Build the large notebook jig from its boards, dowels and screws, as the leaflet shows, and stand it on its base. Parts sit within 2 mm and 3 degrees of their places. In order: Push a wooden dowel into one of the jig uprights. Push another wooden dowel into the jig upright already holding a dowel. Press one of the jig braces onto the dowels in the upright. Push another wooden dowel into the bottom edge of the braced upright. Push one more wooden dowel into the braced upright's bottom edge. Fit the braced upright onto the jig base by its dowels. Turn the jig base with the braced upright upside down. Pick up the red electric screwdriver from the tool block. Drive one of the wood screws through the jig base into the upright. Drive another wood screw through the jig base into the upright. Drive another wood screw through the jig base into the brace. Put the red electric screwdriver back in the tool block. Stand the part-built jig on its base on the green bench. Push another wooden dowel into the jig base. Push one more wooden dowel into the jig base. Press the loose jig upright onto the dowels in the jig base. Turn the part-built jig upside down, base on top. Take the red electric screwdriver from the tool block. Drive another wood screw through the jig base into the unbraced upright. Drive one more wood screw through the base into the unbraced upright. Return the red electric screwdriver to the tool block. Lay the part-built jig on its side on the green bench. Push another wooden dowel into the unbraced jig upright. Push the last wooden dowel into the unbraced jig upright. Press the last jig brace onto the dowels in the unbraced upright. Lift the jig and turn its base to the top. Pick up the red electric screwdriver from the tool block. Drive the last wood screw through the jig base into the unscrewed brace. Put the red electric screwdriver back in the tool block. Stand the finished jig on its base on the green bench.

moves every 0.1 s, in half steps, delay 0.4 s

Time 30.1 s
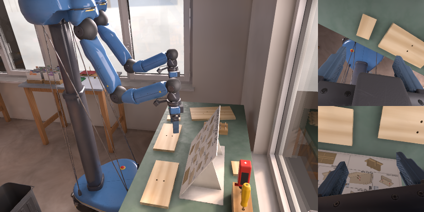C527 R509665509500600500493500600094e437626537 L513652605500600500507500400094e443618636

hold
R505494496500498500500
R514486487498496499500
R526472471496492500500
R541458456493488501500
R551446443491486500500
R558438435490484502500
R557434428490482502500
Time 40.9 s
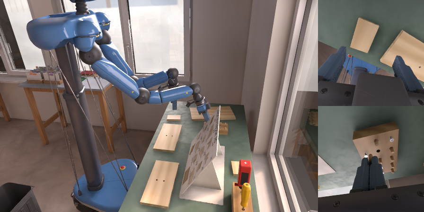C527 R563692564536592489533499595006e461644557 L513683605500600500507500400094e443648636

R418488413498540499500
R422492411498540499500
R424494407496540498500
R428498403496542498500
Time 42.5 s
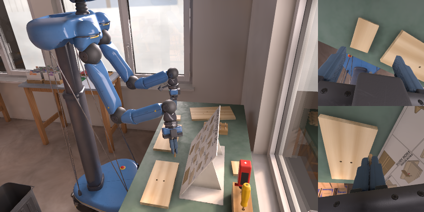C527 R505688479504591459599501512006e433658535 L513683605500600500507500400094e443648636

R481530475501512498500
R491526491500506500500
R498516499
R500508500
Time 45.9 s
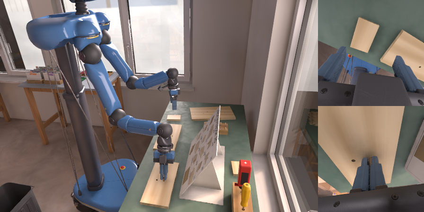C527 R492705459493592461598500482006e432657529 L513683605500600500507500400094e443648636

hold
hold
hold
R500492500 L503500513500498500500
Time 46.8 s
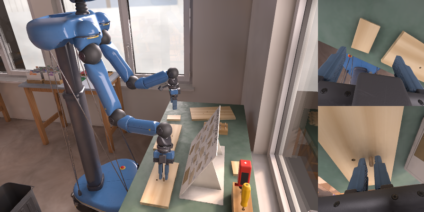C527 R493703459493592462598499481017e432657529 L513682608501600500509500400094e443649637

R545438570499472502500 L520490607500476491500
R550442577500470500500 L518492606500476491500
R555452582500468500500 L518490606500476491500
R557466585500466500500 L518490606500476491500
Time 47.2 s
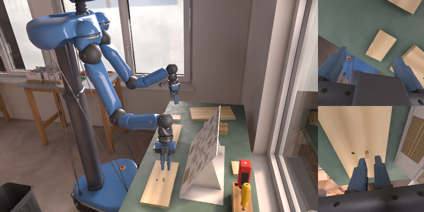C527 R498691467498592461600500493017e434657531 L517681627506600499525498403094e441651646

R557482590500464500500 L519490604500476491500
R560492594500464500500 L519490604500476491500
R562498594502464501500 L516490596500478491500
R563500597502462501500 L515492582499480493500
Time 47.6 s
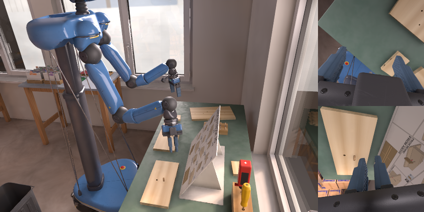C527 R510680486507592461598500518017e437657536 L521679651513599500542495410094e440653654

R563502597501462498500 L511494557500486496500
R561500596501462498500 L507496535502492496500
R561500596500462500500 L503498517501496498500
R561500596500462500500
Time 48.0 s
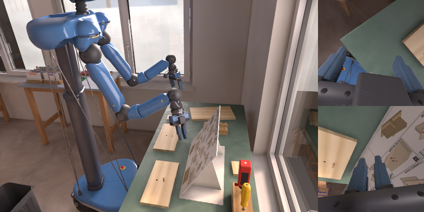C527 R523679507517592465589500545017e441656542 L524677672519598502557491418094e441652662

R563498597503462499500
R560500598502462501500
R560504598500462500500
R559508595501464498500
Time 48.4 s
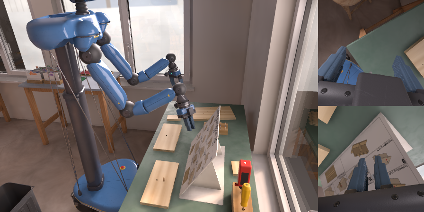C527 R537679529527592471573501569017e446653548 L525676677520598503560490421094e441652663

R556522592501466498500
R553536585500466500500
R545544575500470500500
R537548564503476499500
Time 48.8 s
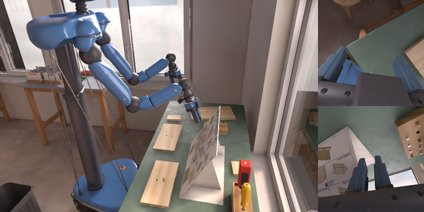C527 R550680551534592480550500587017e454649554 L525676677520598503560490421094e441652663

R526538545503482499500
R518524527501488498500
R508512511
hold
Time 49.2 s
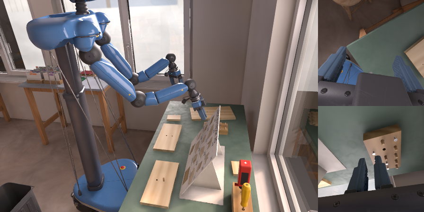C527 R561690568537592488529501596017e461644560 L525676677520598503560490421094e441652663

hold
hold
hold
R500506500
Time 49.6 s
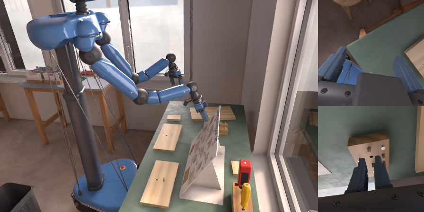C527 R563693572538592490524500597017e463642561 L525676677520598503560490421094e441652663

R498512499
R498520499
R498528499
R498528499
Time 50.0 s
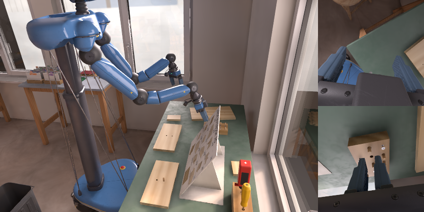C527 R563694572538592490524500597017e462642561 L525676677520598503560490421094e441652663

R498524499
R500516500
R500510500
R500504500
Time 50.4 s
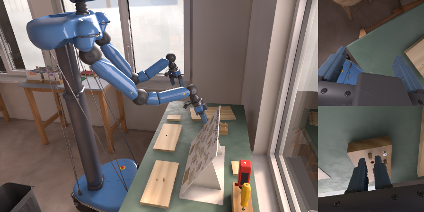C527 R563699572538592490524500597017e462642561 L525676677520598503560490421094e441652663

hold
R500500500502500501483
hold
hold
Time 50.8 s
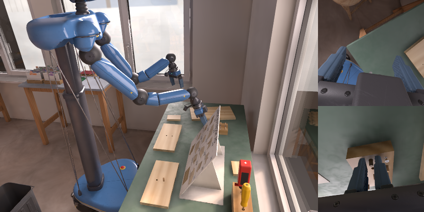C527 R563702572538592490524500597017e462642561 L525676677520598503560490421094e441652663

hold
hold
hold
hold
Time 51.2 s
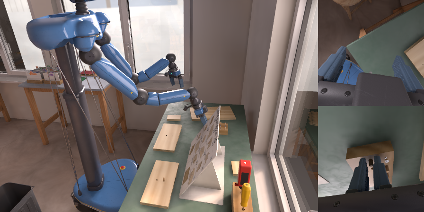C527 R563702572538592491524499597007e463642561 L525676677520598503560490421094e441652663

hold
R498494499
R498486499
R497474496
R494464490500504500500
R481458472500512500500
R467456454499518502500
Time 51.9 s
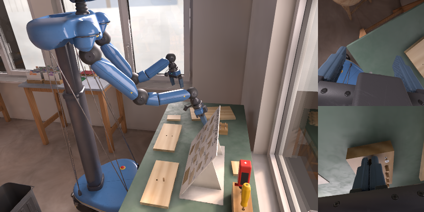C527 R563701572538592491524499597006e462642561 L525676677520598503560490421094e441652663

R453458433499526502500
R442462416500532500500
R437470407498536499500
R435478404497538501500
